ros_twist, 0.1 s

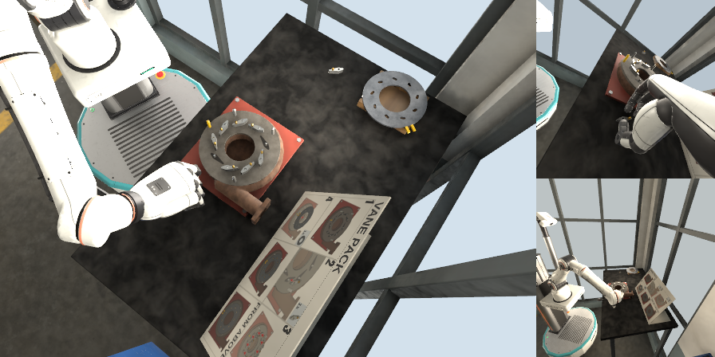R 612 14 11, -1 7 -100, -17 98 7, 9, tips 24 45 155, 25 89 157, 9 62 105, -14 57 94, -30 56 84. Base. Camera 940 62 881, -27 17 -95, 54 84 0

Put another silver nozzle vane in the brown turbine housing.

twist: {linear: {x: 0.001, y: 0.004, z: -0.058}, angular: {x: 0.00, y: 0.00, z: 0.00}}
gripper: {position: 0.009}
thumb: {thumb_x: 0.000, thumb_y: 0.000, thumb_z: 0.000}
index: {index_x: 0.000, index_y: 0.000, index_z: 0.000}
middle: {middle_x: 0.000, middle_y: 0.000, middle_z: 0.000}
ring: {ring_x: 0.000, ring_y: 0.000, ring_z: 0.000}
little: {little_x: 0.000, little_y: 0.000, little_z: 0.000}
cmd_vel: {linear: {x: 0.000, y: 0.000}, angular: {z: 0.00}}
